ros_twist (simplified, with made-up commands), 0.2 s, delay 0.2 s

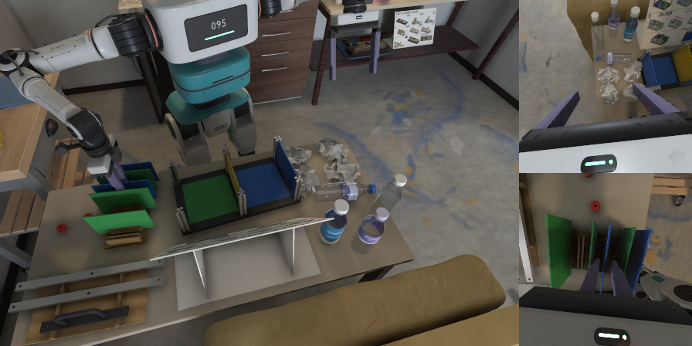R 246 -446 864, 0 0 -100, -91 42 0, 27. L 429 311 1109, 42 -12 -90, -29 -96 0, 128. Base. Camera 939 -373 1616, -52 34 -79, 54 84 1

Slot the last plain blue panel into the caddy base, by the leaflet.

right_twist: {linear: {x: -0.001, y: 0.000, z: -0.005}, angular: {x: 0.00, y: 0.00, z: 0.00}}
right_gripper: {position: 0.003}
left_twist: {linear: {x: 0.000, y: 0.000, z: 0.000}, angular: {x: 0.00, y: 0.00, z: 0.00}}
left_gripper: {position: 0.128}
cmd_vel: {linear: {x: 0.000, y: 0.000}, angular: {z: 0.00}}
